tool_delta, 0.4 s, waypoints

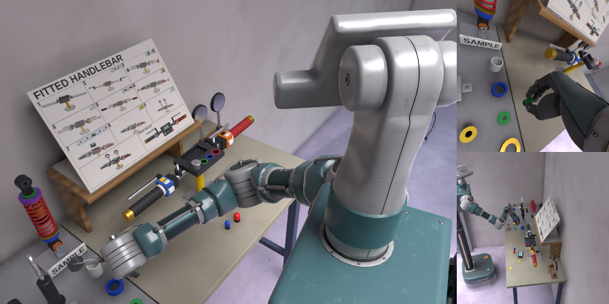R -268 814 560, -1 100 1, -18 -1 98, 8, tips 14 36 124, 25 59 126, 5 59 124, -10 42 57, -22 41 52. Base. Camera 924, -2 62 78, 100 3 0

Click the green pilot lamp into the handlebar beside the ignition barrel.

R452443410500501453492t502517494i497489496m500494497r499501499l500501499 B500500500
